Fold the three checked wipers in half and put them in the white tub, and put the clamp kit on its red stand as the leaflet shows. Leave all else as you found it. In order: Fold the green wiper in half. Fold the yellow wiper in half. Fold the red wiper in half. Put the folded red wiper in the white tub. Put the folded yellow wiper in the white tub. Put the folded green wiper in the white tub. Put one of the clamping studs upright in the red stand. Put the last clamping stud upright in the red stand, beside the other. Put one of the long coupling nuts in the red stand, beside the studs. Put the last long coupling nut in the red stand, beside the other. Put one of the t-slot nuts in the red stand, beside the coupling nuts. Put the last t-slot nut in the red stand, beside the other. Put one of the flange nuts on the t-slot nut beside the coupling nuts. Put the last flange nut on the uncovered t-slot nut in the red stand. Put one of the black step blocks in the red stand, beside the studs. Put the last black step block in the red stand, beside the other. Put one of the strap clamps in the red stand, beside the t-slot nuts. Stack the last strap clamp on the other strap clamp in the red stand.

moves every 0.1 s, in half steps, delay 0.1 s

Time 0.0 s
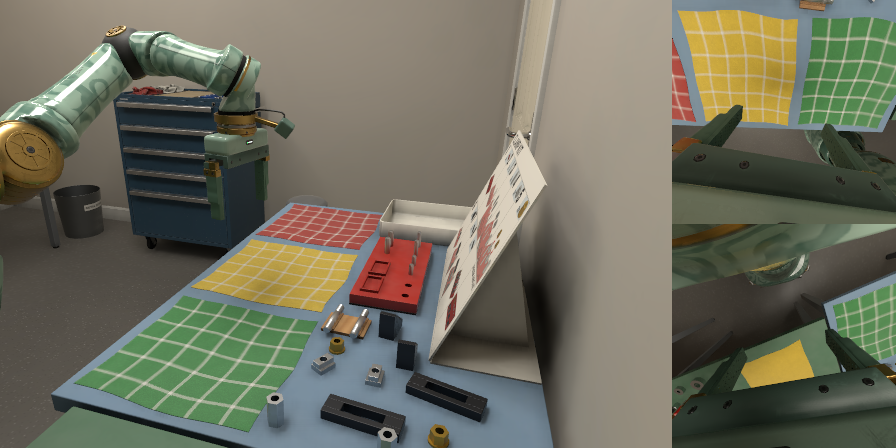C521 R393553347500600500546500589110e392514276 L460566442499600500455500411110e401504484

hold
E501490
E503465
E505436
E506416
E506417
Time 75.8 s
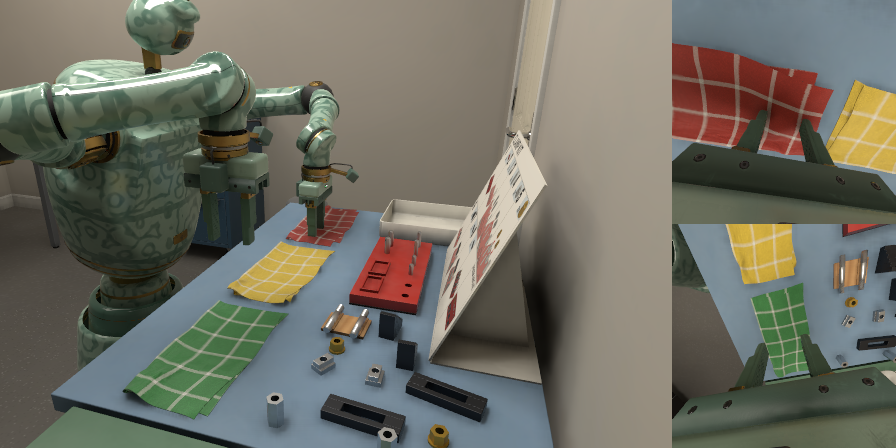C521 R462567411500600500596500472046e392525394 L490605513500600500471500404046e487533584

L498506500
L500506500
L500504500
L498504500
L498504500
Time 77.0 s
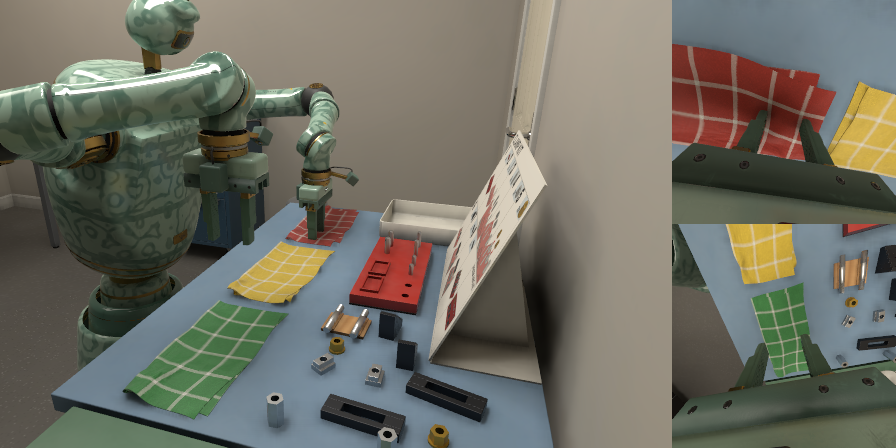C521 R462567412500600500596500472046e392525394 L490607513500600500471500404044e487535583

hold
L498504502500500500495
hold
hold
L500506502
L500506502500500500494
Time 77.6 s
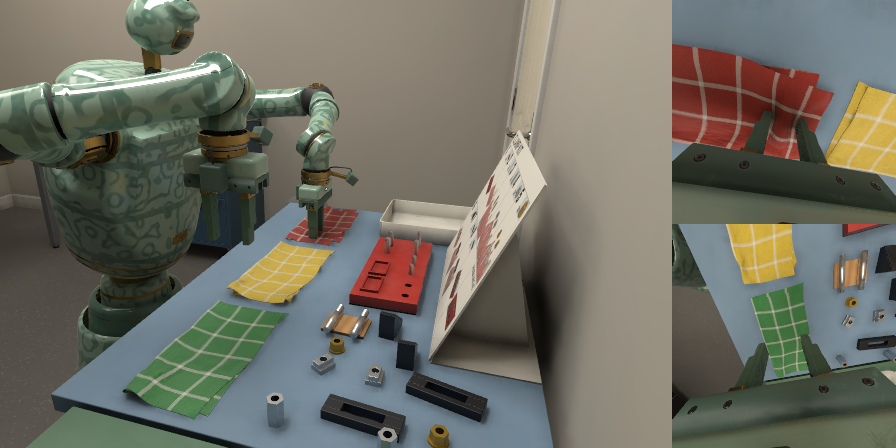C521 R462567411500600500596500472046e392525394 L490607513500600500471500404035e487535584

hold
hold
L498504502
L498504502502500500494
hold
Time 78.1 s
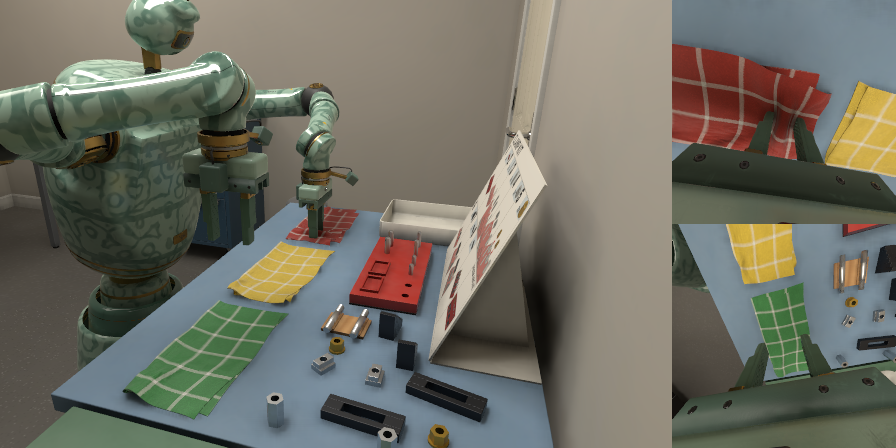C521 R462567411500600500596500472046e392525394 L490607513501600500471500404024e487535584

L500506500
hold
L500504502500500500494
hold
L500506502
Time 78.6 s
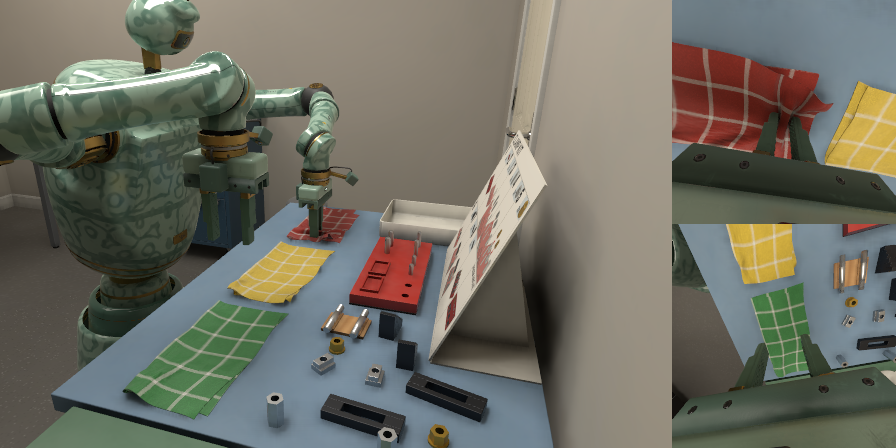C521 R462567411500600500596500472046e392525394 L490607513500600500471500404018e487535584

hold
L500504502500498500494
hold
hold
L500506502
L500506502502500500494
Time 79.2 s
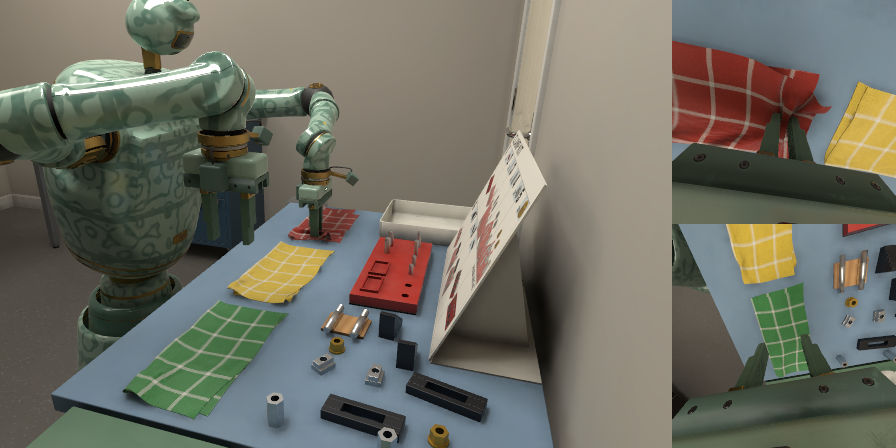C521 R462567411500600500596500472046e392525394 L490607513500600500472500404012e487535584

L500504502502500500494
L498504502500500500495
L498506502500500500495
hold
hold
L500504502
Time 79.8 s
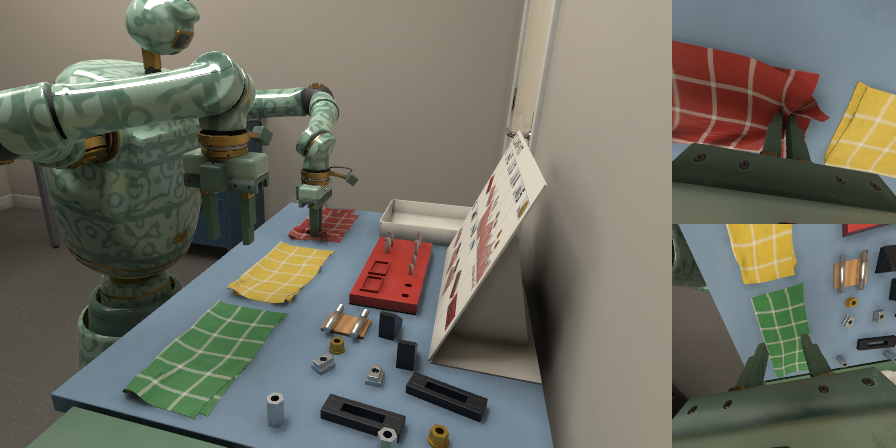C521 R462567411500600500596500472046e392525394 L490607513501600500472500404008e487535584

hold
hold
L500500500500500500500
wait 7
L500500500500500500510
L500502502500500500507
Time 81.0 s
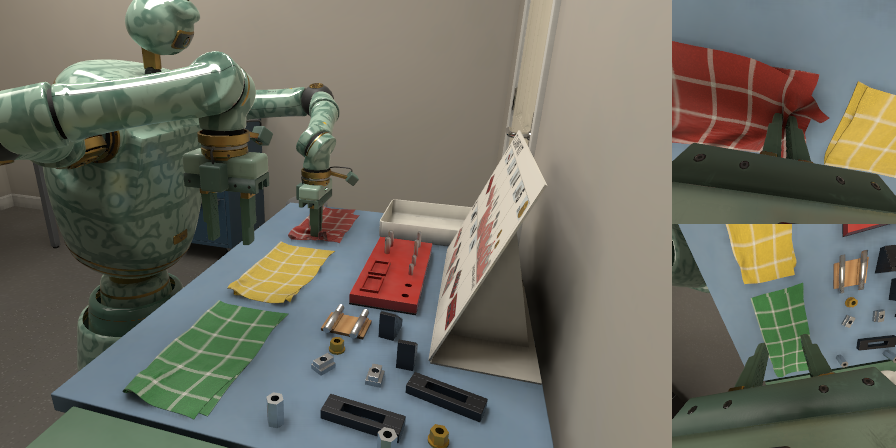C521 R462567412500600500596500472046e392525394 L490607513500600500472500404009e487535584

L499504504
L499504504502500500497
hold
hold
L498504502500500500508
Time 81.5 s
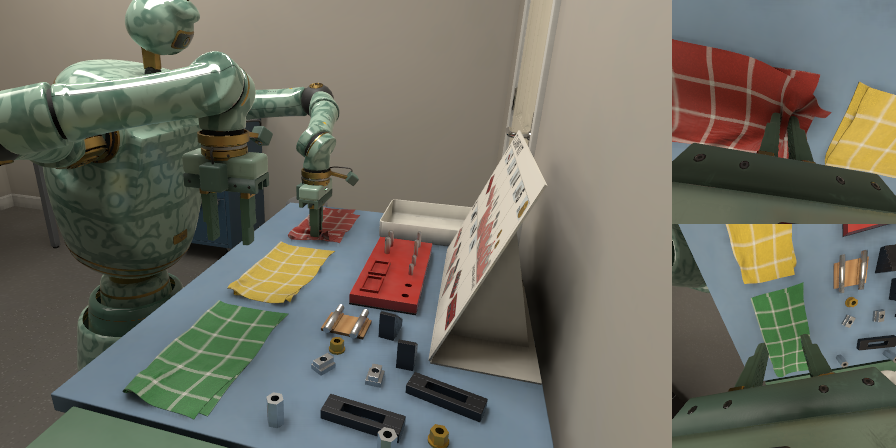C521 R462567411500600500596500472046e392525394 L490607513500600500472500404012e487535584

hold
L498504502
hold
L500504502500500500506
hold
L501504504500500500507
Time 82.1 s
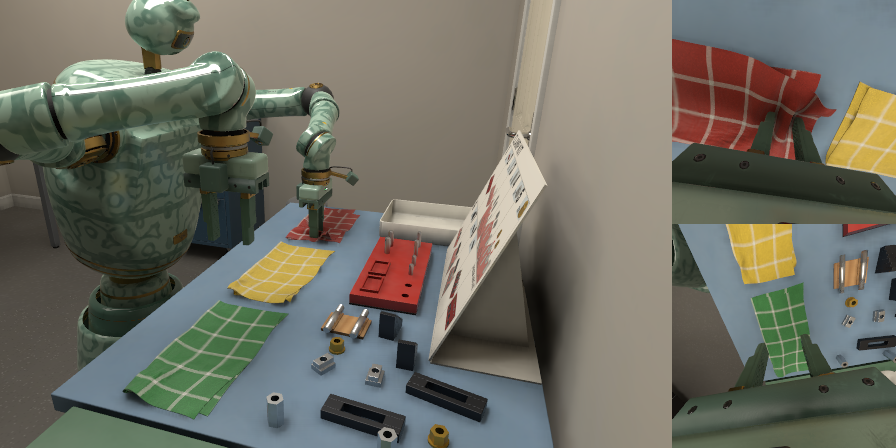C521 R462567412500600500596500472046e392525394 L490607513500600500472500404026e487535584

hold
L501504504502500500506
hold
L501504504500500500506
hold
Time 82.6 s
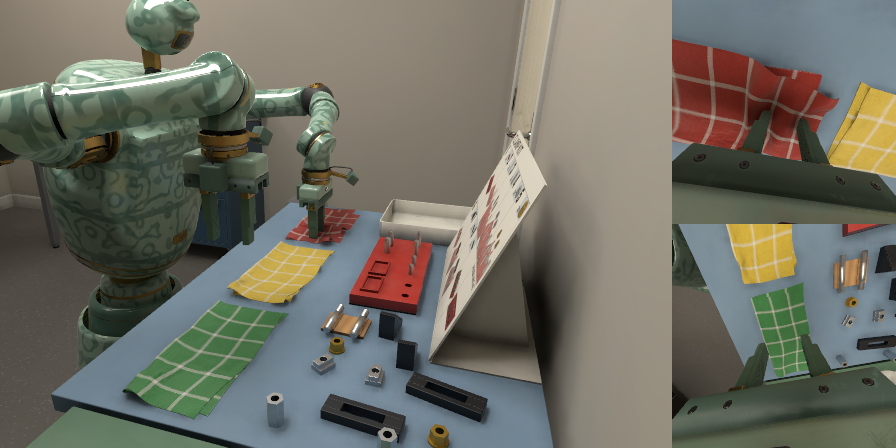C521 R462567411500600500596500472046e392525394 L490607514500600500472500404038e487535584

L499504504500500500506
hold
L501504504
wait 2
R501500506 L501502504
R507504533 L501482504
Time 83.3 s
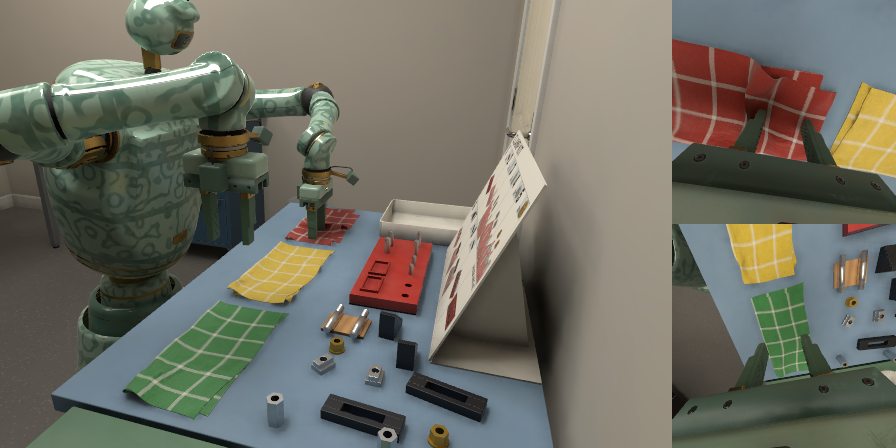C521 R462567411500600500596500472046e392525394 L490607514500600500472500404050e487535585

R515506565 L499462504
R517508578500502500500 L499452506500500502500
R515510577 L499458510502502502500
R514512571 L500468514502512500500
R511512567 L501478522500526500500
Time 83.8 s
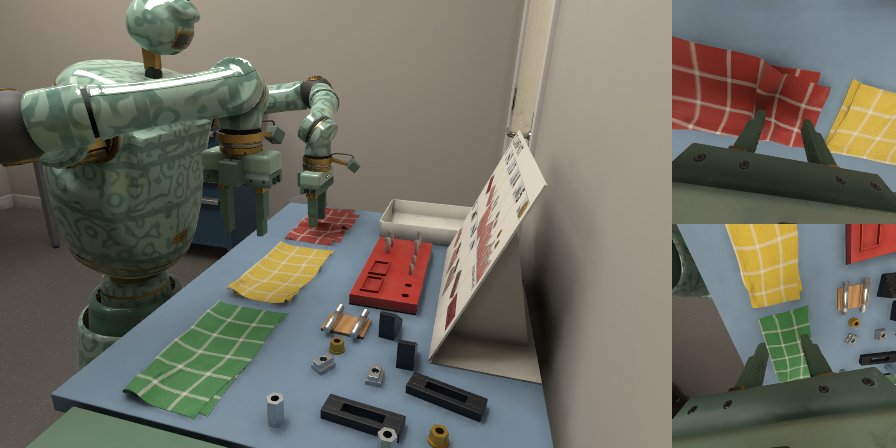C521 R466569426500600500596500471046e400525397 L490599516500600500471500404050e487529587

R509512565 L500488528500532500500
R509514563 L500496530500532500500
R508514559 L500498528500532500500
R508516559 L500496530500532500497
R508514559 L502496530500532500500
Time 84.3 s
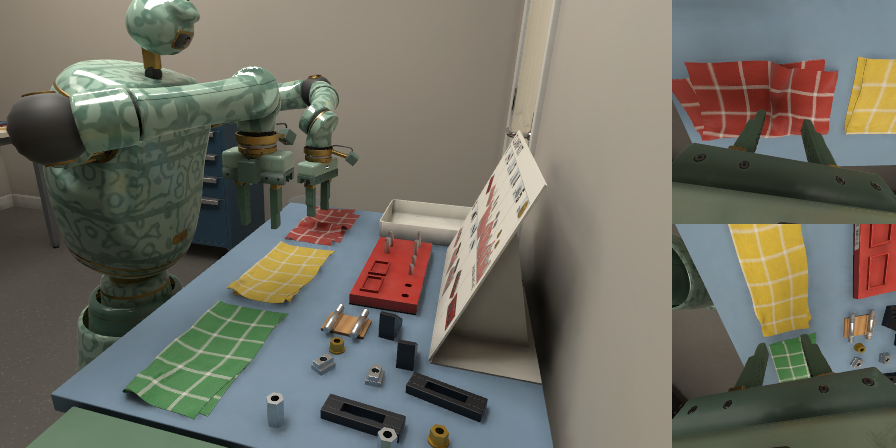C521 R469574444500600500596500471046e410526401 L490596522500600500447500415050e486530594

R508514559 L500496530502532500500
R508514559500500500500 L500498530502532500500
R508514559500500500497 L500496530500532500500
R508514559 L501496532500532500500
R508514559 L501496532500532500500
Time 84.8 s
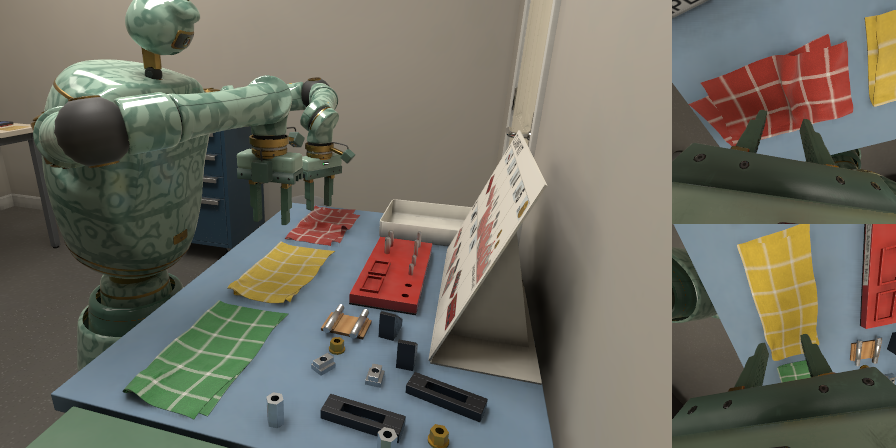C521 R471578460500600500596500471043e421527407 L491595530500600500424500435047e485532602

R508514559 L500498530500532500500
R508514557 L500498530500532500497
R508514557 L500496530502532500500
R508514559 L500496530502532500500
R508514559 L500496528500530500500
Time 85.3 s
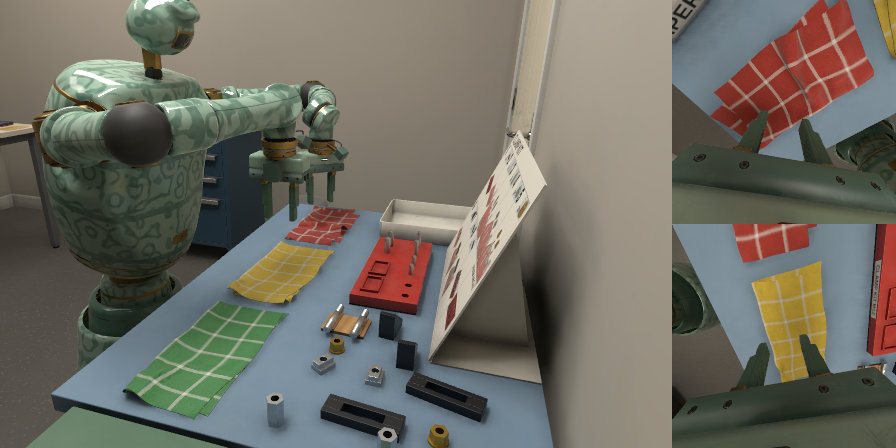C521 R474582476500600500596500471043e431529416 L491594539500600500408500461044e483534611

R508514559 L500496530500530500500
R510514559 L500496530500532500500
R508514559 L500496530500532500500
R508514559500500500500 L500496530500532500500
R508514559 L500496530500532500497
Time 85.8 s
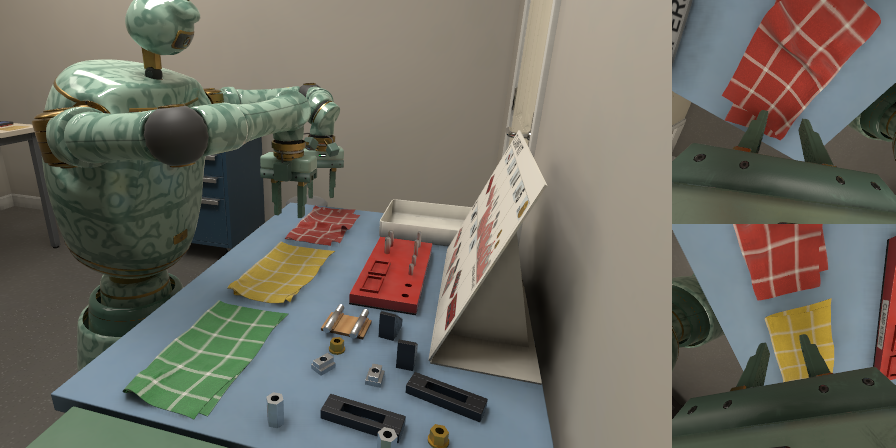C521 R476586492500600500596500471043e441532428 L492594547499600500401499490044e480537618

R508514559 L500498530500532500500
R508514559 L500498530502532500500
R508514559 L500496530502532500500
R508514555 L500496528500530500500
R505508536 L501498518500518500500
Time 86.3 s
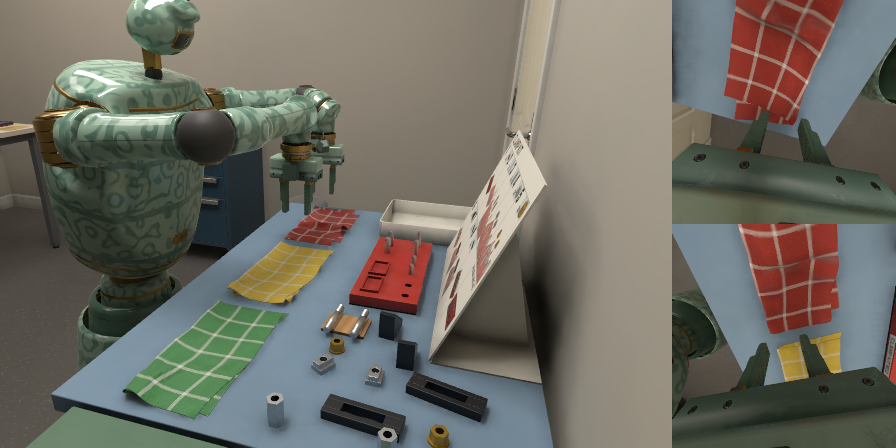C521 R479590508500600500596500471043e448534442 L492593555499600501402499520041e476539625

hold
hold
L498498500500500498500
hold
L500498500500500500500
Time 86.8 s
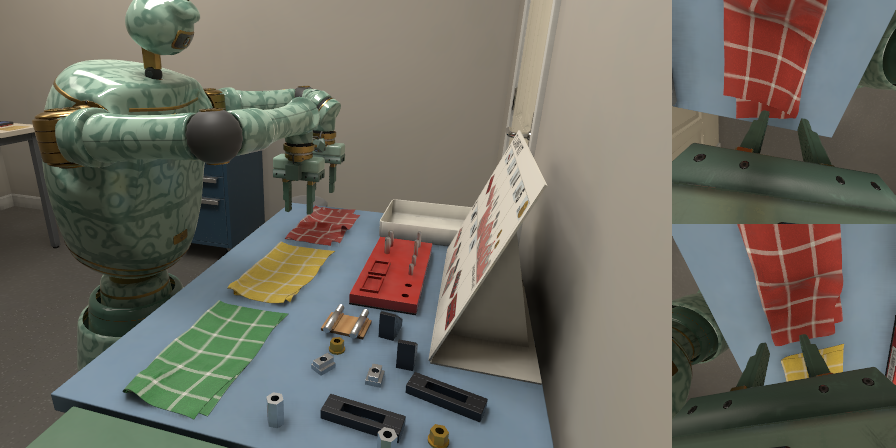C521 R479591512500600500596500471043e449535445 L492593557500600501404500528041e475539627

hold
hold
R492512503 L492512497
R485526506500498500500 L487524496
R481532507 L485530494
